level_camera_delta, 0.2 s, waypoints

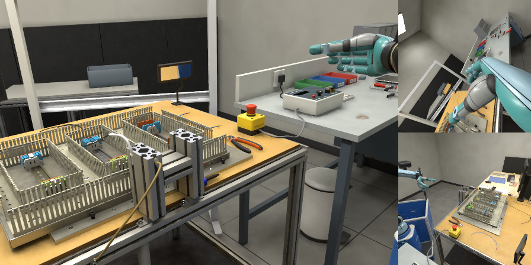R 299 101 794, -78 9 62, 63 5 78, 105, tips 18 -13 147, 22 124 148, 4 96 145, -15 105 145, -33 114 126. Camera 436, -1 36 93, 100 3 0

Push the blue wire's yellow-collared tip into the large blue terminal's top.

R500500500500500500476t500500500i496500499m503455450r503442437l509429462
